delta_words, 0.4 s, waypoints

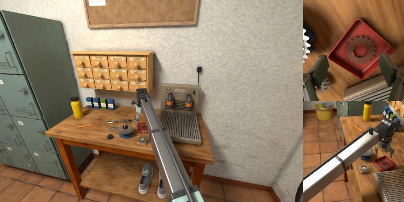R -76 530 823, -3 100 5, 64 -2 77, 83. Base. Camera 606, 0 41 91, 100 0 0

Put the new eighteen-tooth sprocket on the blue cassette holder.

R left 136 up 24 near 21 tipaway 9 cw 11 tipleft 7 B500500500
